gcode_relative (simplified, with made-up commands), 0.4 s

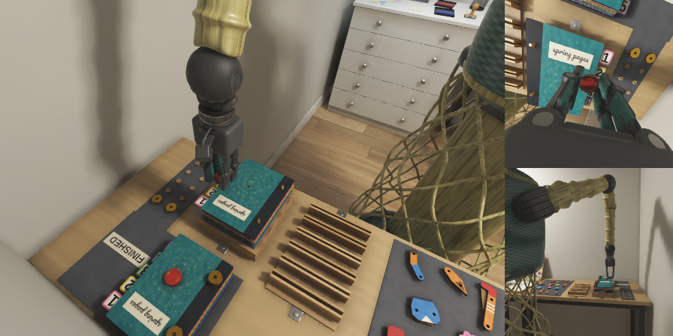R 719 -164 938, 1 0 -100, 56 -83 1, 29. Base. Camera 834 220 1375, -31 -62 -72, -91 42 3

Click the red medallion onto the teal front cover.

G91 G1 X-45.5 Y13.8 Z11.8 A0.0 B0.0 C0.0 S12.0
